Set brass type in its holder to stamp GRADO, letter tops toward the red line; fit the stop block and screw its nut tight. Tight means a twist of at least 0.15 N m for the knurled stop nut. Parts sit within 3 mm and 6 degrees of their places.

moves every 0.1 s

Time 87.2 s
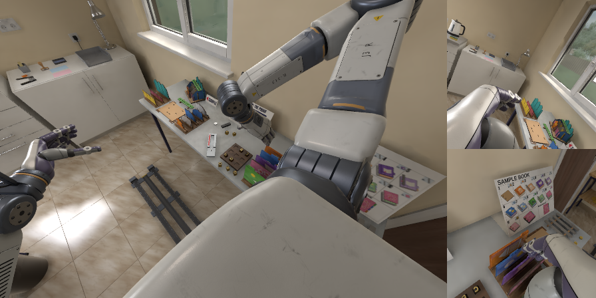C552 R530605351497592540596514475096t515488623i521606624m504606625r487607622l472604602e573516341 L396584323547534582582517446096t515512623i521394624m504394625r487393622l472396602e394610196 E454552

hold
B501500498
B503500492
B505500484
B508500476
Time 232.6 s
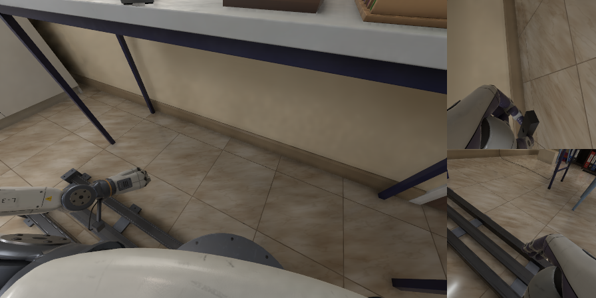C550 R663618177538592494485500401096t515488623i521606624m504606625r487607622l472604602e618500201 L416639325482573566403499474007t515469624i515438625m507455564r490457557l478458552e362537257 E510550

R500474500e497476500 L500474500e501474499
R500478500e499478500 L501477500e500478499
R500479500e500479500 L501479500e500479500
R500479500e500479500 L500479500e500479500
R500479500e500480500 L500480500e500480500
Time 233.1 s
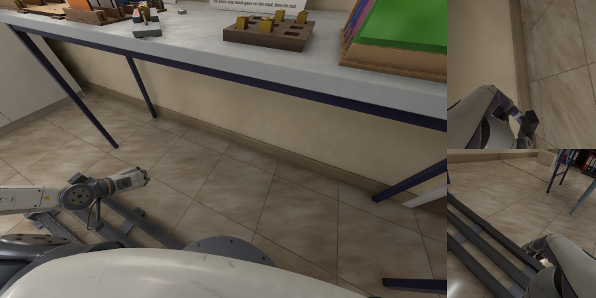C550 R663617177538592494485500401096t515488623i521606624m504606625r487607622l472604602e617499201 L417638325482573566403499474007t515469624i515438625m507455564r490457557l478458552e362535257 E510550

R500479500e500480500 L500479500e500479500
R500481500e501481500 L500481500e500481500
R500480500e501480500 L500480500e500480500
R500478500e500479500 L500478500e500478500
R500480500e501480500 L500479500t499494498e500479500
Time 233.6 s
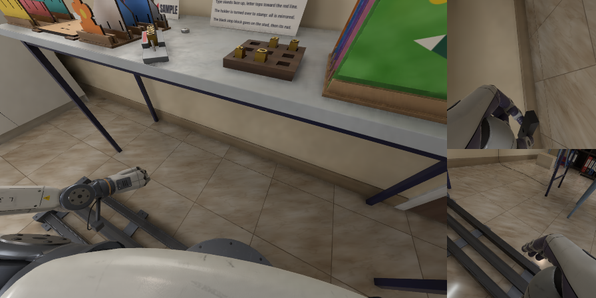C550 R663617177538592494485500401096t515488623i521606624m504606625r487607622l472604602e617499201 L416638325482573566403499474007t515469624i515438625m507455564r490457557l478458552e362536257 E510550

R500480500e500480500 L500479500e500479500
R500479500e500479500 L500479500e500479500
R500478500e500478500 L500478500e500478500
R500479500e501479500 L500479500e500479500
R500478500e500478500 L500478500e500478500
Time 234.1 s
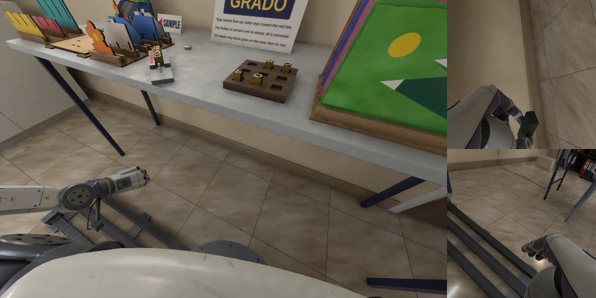C550 R663617177538592494485500401096t515488623i521606624m504606625r487607622l472604602e617499201 L416638325482573566403499474007t514469624i515438625m507455564r490457557l478458552e362536257 E510550

R500479500e500480500 L500479500e500479500
R500480500e500480500 L500479500e500480500
R500481500e501481500 L500480500e500481500
R500479500e500479500 L500479500e500479500
R500479500e500479500 L500480500e500479500
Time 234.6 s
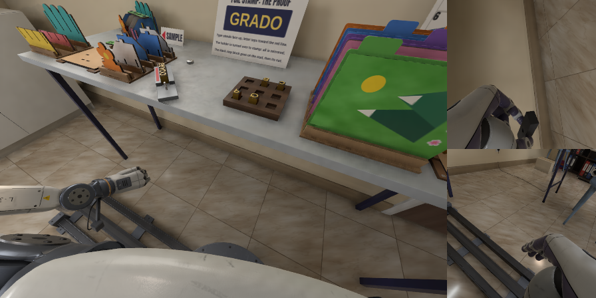C550 R663617177538592494485500401096t515488623i521606624m504606625r487607622l472604602e617499201 L416638325482573566403499474007t514469624i515438625m507455564r490457557l478458552e362536257 E510550

R500478500e500479500 L500479500e500479500
R500478500e500478500 L500478500e500478500
R500478500e500478500 L500478500e500478500
R500478500e500479500 L500478500e500478500
R500479500e500479500 L500478500t502494499e500478500
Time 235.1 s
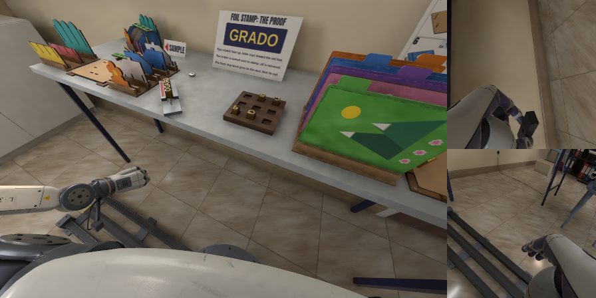C550 R663617177538592494485500401096t515488623i521606624m504606625r487607622l472604602e617499201 L416638325482573566403499474007t514469624i515438625m507455564r490457557l478458552e362536257 E510550

R500479500e500479500 L500478500e500479500
R500480500e501480500 L500480500e500480500
R500479500e500480500 L500480500e500480500
R500480500e501480500 L500480500e500480500
R500479500e501479500 L500478500e500479500
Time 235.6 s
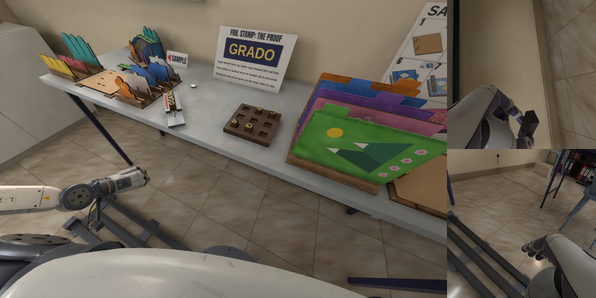C550 R663617177538592494485500401096t515488623i521606624m504606625r487607622l472604602e617499201 L416638325482573566403499474007t515469624i515438625m507455564r490457557l478458552e362536257 E510550

R501478499e501478500 L500478500e500478500
R501477499e500478500 L500477500e500477500
R500477500e500478500 L500477500e500477500
R499479500e501479500 L500479500t499494498e500479501
R500482500e503481500 L500482500e500482502
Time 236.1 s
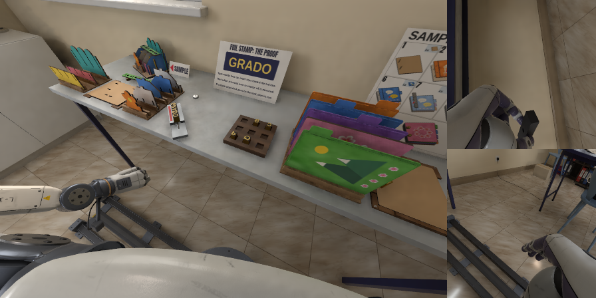C550 R663618177538592494485500401096t515488623i521606624m504606625r487607622l472604602e617499201 L416638325482573566403499474007t515469624i515438625m507455564r490457557l478458552e362536257 E510550

R500486500e504485500 L501486500e499485502
R500489501e502488500 L500488500e500488501
R500492501e500492500 L500491500
R500495500e499495500 L500495500
hold
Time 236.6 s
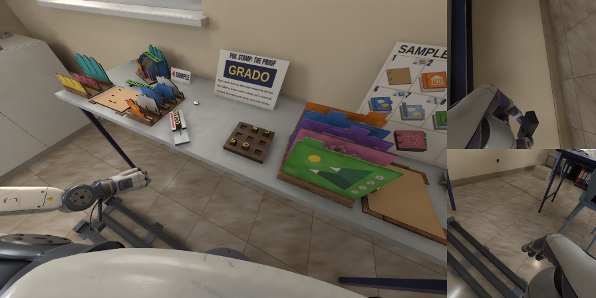C550 R663619177538592494485500401096t515488623i521606624m504606625r487607622l472604602e618500201 L417640325482573566403499475007t514469624i515438625m507455564r490457557l478458552e362537258 E510550

hold
hold
R500498500 L500497500
R500494500e500495500 L500494500e500494499
R500490500e501490500 L500490500e500490500
R500486500e501486500 L500486500e500486500
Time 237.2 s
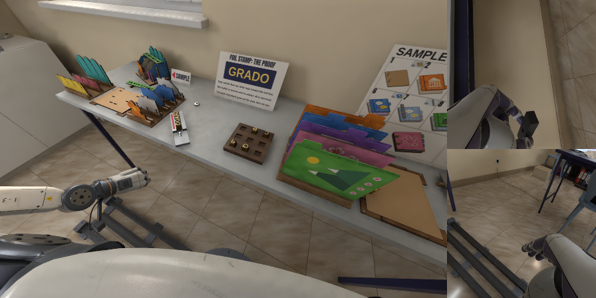C550 R663619177538592494485500401096t515488623i521606624m504606625r487607622l472604602e618500201 L417639325482573566403499474007t514469624i515438625m507455564r490457557l478458552e362537257 E510550

R500483500e501483500 L500483500e500482500
R500478500e499479500 L500478500e500478500
R500474500e497476500 L500474500e501474499
R500474500e497476500 L500474499e501474498
R500476500e498477500 L500476500e500476499
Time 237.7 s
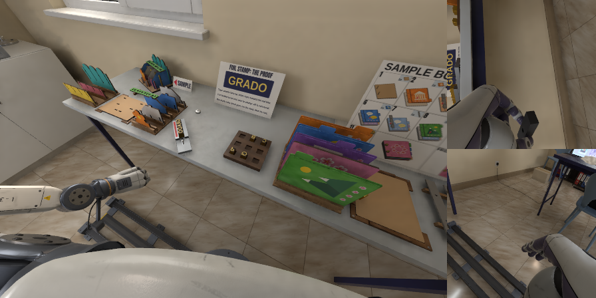C550 R663618177538592494485500401096t515488623i521606624m504606625r487607622l472604602e617498201 L416638325482573566403499474007t514469624i515438625m507455564r490457557l478458552e362534257 E510550

R500478500e500479500 L500478500e500478500
R500479500e501479500 L500479500e500479500
R500479500e501479500 L500479500e500479500
R500479500e501479500 L500479500t502494499e500479500
R500478500e500478500 L500478500e500478500
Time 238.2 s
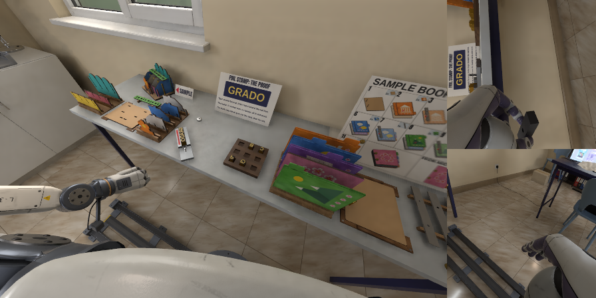C550 R663617177538592494485500401096t515488623i521606624m504606625r487607622l472604602e617498201 L416638325482573566403499474007t514469624i515438625m507455564r490457557l478458552e362534257 E510550

R500478500e500479500 L500478500e500478500
R500478500e499478500 L500477500e500477500
R500479500e500480500 L500479500e500479500
R500479500e500479500 L500479500e500479500
R500480500e501480500 L500480500e500480500
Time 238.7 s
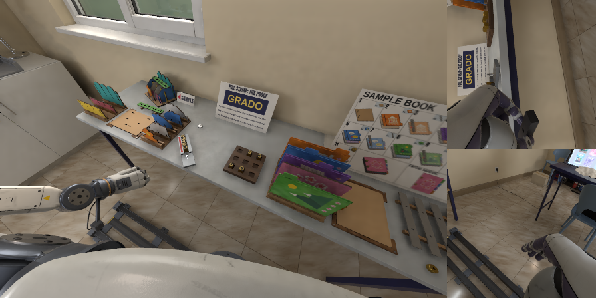C550 R663617177538592494485500401096t515488623i521606624m504606625r487607622l472604602e617498201 L416638325482573566403499474007t516469624i515438625m507455564r490457557l478458552e362534257 E510550

R500479499e501480500 L500479500t499494498e500479500
R500479499e500479500 L501478500e500479500
R501479500e500479500 L500478500e500479500
R500480500e501480500 L500480500e500480500
R500478500e500479500 L500479500e500479500
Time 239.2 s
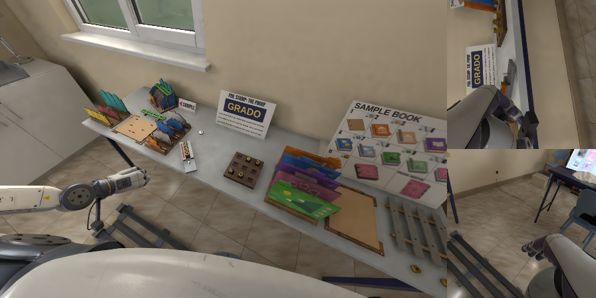C550 R663618177538592494485500401096t515488623i521606624m504606625r487607622l472604602e617499201 L416638325482573566403499474007t514469624i515438625m507455564r490457557l478458552e362536257 E510550

R500479500e500479500 L500479500e500479500
R500478500e500479501 L500478500e500478500
R500478500e500479501 L500478500e500478500
R500480500e500480500 L500479500e500479500
R500481500e501481500 L500480500e500480500
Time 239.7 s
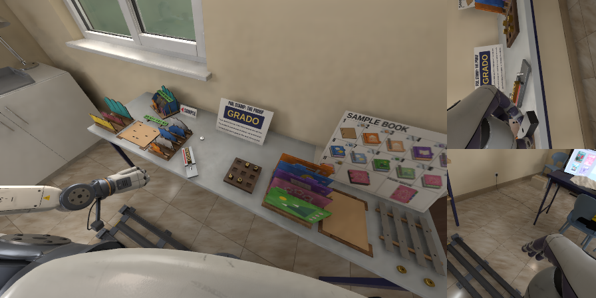C550 R663617177538592494485500401096t515488623i521606624m504606625r487607622l472604602e617499201 L416638325482573566403499474007t514469624i515438625m507455564r490457557l478458552e362536257 E510550

R500483500e502482500 L500483500e499483501
R500487500e504485500 L500487500e499487502
R500492500e503491499 L500492500e499492501
R500496500 L500496500e500496500
hold
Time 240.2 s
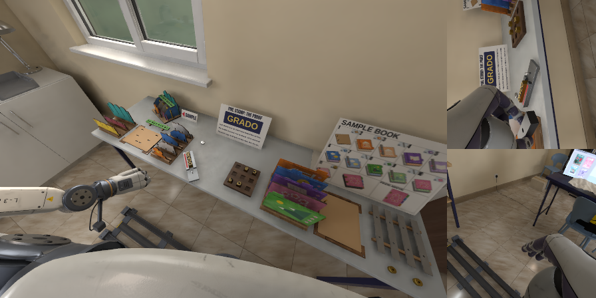C550 R663619177538592494485500401096t515488623i521606624m504606625r487607622l472604602e618500201 L417640325482573566403499474007t514469624i515438625m507455564r490457557l478458552e362538257 E510550

hold
hold
hold
L511501505
L523503510500499499500
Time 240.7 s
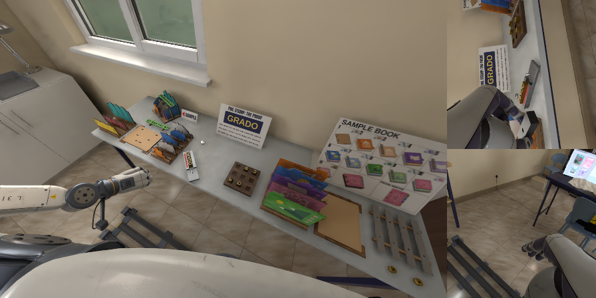C550 R663619177538592494485500401096t515488623i521606624m504606625r487607622l472604602e618500201 L420640326482573566403500474007t514469624i515438625m507455564r490457557l478458552e362539258 E510550

L534505515
L539506518500498499500
L541506519500498499500t501493498
L541506519500498500500t501491498i501508498
L542506519500499500500t502490497i502510497m500500499r499500499l500500499
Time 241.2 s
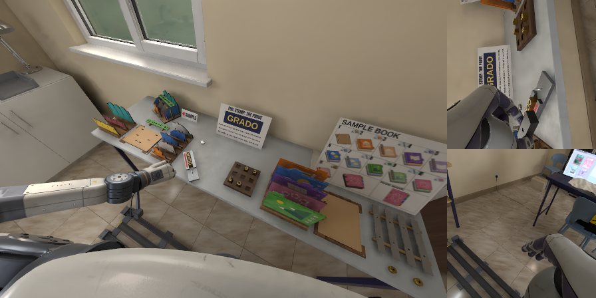C550 R663619177538592494485500401096t515488623i521606624m504606625r487607622l472604602e618500201 L441643336481574565404501471007t514468624i515438625m507455564r490457557l478458552e363565263 E510550

L542507518499499499500t502488496i502512496
L540509517t502487496i502514495
L535511516500499500500t501486496i502515495e522541519
L528512513e520532516
R500500500 L520514509500499499500e517525510
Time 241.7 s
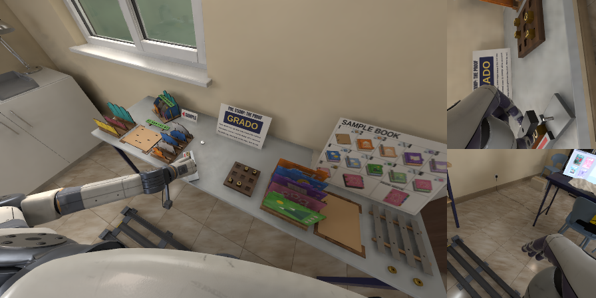C550 R663619177538592494485500401096t515488623i521606624m504606625r487607622l472604602e618500201 L460649344480574564405501469006t515468624i515438625m507455563r489457556l478458551e373590272 E510550

L511516504t501488496i502512496
L505516502t501493498i501507498
L502510500t501495499i501505499
L500503500
Lt500494499m500500501l501500501
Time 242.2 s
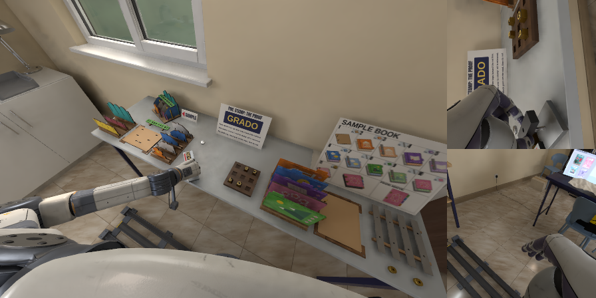C550 R663619177538592494485500401096t515488623i521606624m504606625r487607622l472604602e618500201 L462655345480575564405502468007t515469624i516438625m507455563r489457556l478458551e377596273 E510550

Lt500493498i501507498r500500501
hold
L499501500500501501500
L498502500500502502500
L498502500501502501500
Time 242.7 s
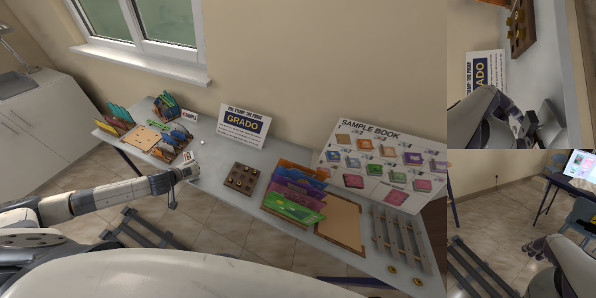C550 R663619177538592494485500401096t515488623i521606624m504606625r487607622l472604602e618500201 L461655345480574564405501470007t515468624i516438625m507455563r490457557l478458552e377595273 E510550

hold
L500500500
hold
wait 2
L500500499500500499500
L500501499
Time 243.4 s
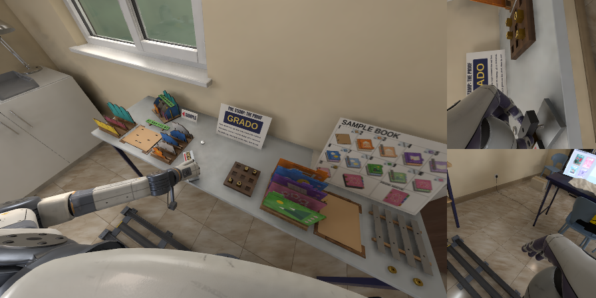C550 R663619177538592494485500401096t515488623i521606624m504606625r487607622l472604602e618500201 L461656345481574565404502471007t515468624i516438625m507455563r490457557l478458552e377595273 E510550

L500503500
L501504500
L501505500
L500506500
L500507500
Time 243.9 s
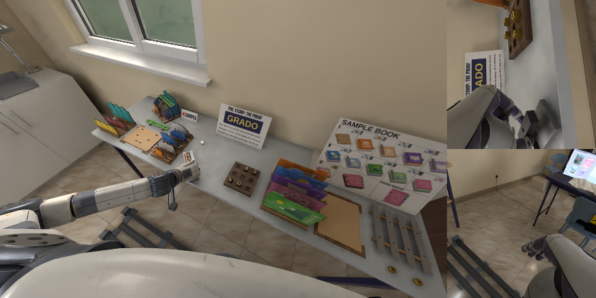C550 R663619177538592494485500401096t515488623i521606624m504606625r487607622l472604602e618500201 L461658345481574565404502471007t515468624i516438625m507455563r490457557l478458552e377597272 E510550

L500507500
L500506500
L500505500
L500504500
hold
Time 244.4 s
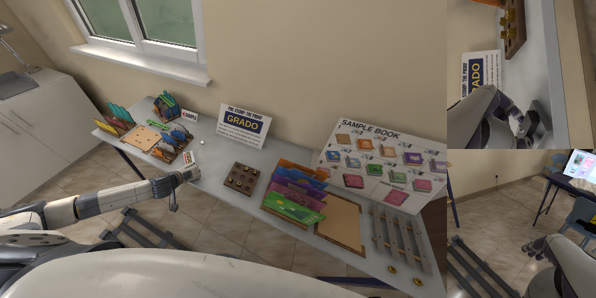C550 R663619177538592494485500401096t515488623i521606624m504606625r487607622l472604602e618500201 L461661345482574565404502471007t515469624i516438625m507455563r490457557l478458552e378598271 E510550

hold
hold
L500500500499499500500t500497499i500504499
Lt501500500i500501500
L500499500500500500500t500502500i500498500
